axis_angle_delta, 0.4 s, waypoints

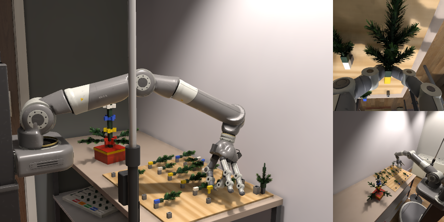R 661 -259 840, -38 -11 -92, 10 -99 8, 6, tips 0 -16 175, 30 118 162, 0 12 177, -30 117 163. Base. Camera -204 -1408 1436, 48 85 -21, 87 -49 1

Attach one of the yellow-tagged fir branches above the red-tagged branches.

position: 0.0 0.0 3.0; rotation: 0.25 0.94 -0.24 0.2; gripper: 0.0; thumb: 0.0 1.9 -0.8; index: 0.0 -1.3 0.9; middle: 0.0 -2.9 -1.5; ring: 0.0 -1.2 0.8
base: 0.0 0.0 0.0
